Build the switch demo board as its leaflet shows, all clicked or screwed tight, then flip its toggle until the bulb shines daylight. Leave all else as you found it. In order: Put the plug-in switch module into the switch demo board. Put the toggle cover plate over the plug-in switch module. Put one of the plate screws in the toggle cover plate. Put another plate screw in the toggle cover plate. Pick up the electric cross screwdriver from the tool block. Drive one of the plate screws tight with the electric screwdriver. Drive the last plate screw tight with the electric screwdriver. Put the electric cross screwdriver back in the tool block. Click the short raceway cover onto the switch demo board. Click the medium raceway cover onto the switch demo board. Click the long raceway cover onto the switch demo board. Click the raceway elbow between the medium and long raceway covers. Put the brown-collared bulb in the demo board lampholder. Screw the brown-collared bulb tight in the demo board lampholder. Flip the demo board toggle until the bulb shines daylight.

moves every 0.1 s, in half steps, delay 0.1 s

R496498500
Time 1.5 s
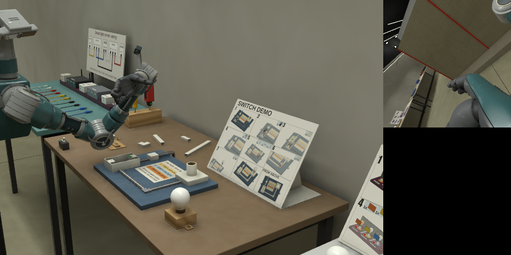C518 R455580614539499408409517461096t515488623i521606624m504606625r487607622l472604602e410642678

Rm500498500
Ri498500500m500481499r500489501l500498501
Ri496500500m500456485r500458494l502476507
Ri495500500m502444462r502436467l506446496
Rm502457456r503447447l507438468
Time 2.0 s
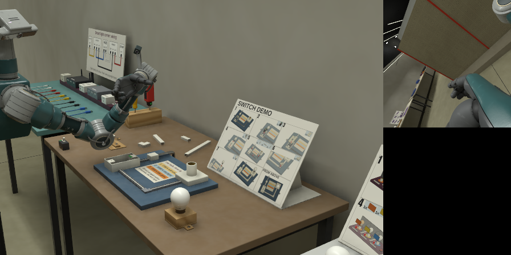C518 R455580614539499408409517461081t515488623i518606624m504563611r488565615l474579609e410642678

Ri498500500m502481467r502475452l504460454
Rm501495486
Rm500498493l501500485
Rm500500495r500500498l501500497
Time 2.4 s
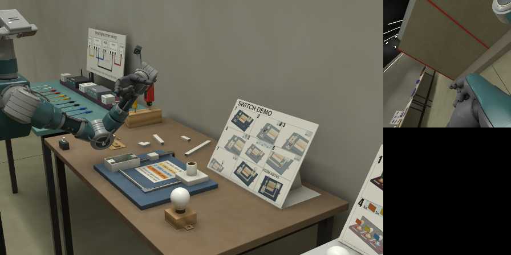C518 R455580614539499408409517461072t515488623i516605624m506544578r490540568l478539564e410642678

R496498502l501500498
R494494504498500496500
R492486506494502492500l500500498
R487478509491502487500l500500498
